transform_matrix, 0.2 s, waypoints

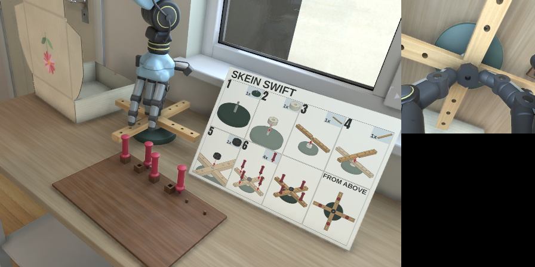R 733 231 88, 0 0 -100, -76 -65 0, 29, tips 0 -28 175, 30 95 176, 0 25 178, -30 95 177. Camera 295 -597 560, 52 69 -50, 83 -54 11
matrix: 0.650 -0.760 -0.005 0.733 -0.760 -0.650 0.001 0.231 -0.004 0.003 -1.000 0.088; gripper: 0.029; thumb: 0.000 -0.028 0.175; index: 0.030 0.095 0.176; middle: 0.000 0.025 0.178; ring: -0.030 0.095 0.177

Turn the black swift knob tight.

matrix: 0.664 -0.748 -0.005 0.734 -0.748 -0.664 0.000 0.230 -0.003 0.003 -1.000 0.088; gripper: 0.015; thumb: 0.000 -0.012 0.169; index: 0.030 0.096 0.176; middle: 0.000 0.000 0.168
